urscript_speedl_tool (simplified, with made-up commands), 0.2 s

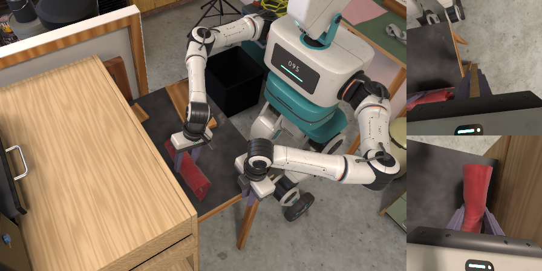R -59 987 594, -19 98 -10, -85 -21 -49, 50. L 145 938 445, 0 100 0, 50 0 -87, 20. Base. Camera 1064, 0 81 59, 100 -1 0

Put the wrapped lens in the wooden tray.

right: speedl(in_tool([-0.175, -0.079, -0.087, 0.32, 0.01, 0.09]), a=5)
right: rq_move(196)
left: speedl(in_tool([0.000, 0.000, 0.000, 0.00, 0.00, 0.00]), a=5)
left: rq_move(216)
set_base([0.000, 0.000, 0.00])
